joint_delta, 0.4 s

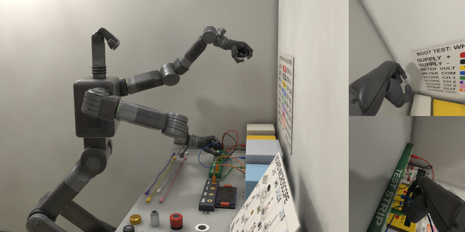R joints 75 5 -112 82 -3 -75 40, 584 21 806, 73 -53 -43, 61 79 5, 0, tips 18 36 106, 19 58 107, 7 45 62, -10 43 56, -22 42 50. L joints 102 1 -40 47 26 -80 47, 723 63 1259, 39 -20 -90, -91 -27 -33, 9, tips 17 -30 106, 18 -64 108, 6 -44 74, -10 -40 66, -22 -39 59. Torso joints 264. Base. Camera 271 -1491 1339, 5 98 -21, 100 -7 -5

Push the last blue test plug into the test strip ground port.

R497500499497497502502499t501507497i501493496m500500500r500500500l500500500 L500500500499500501500501t500500500i500500500m500500500r500500500l501500499 B500500500
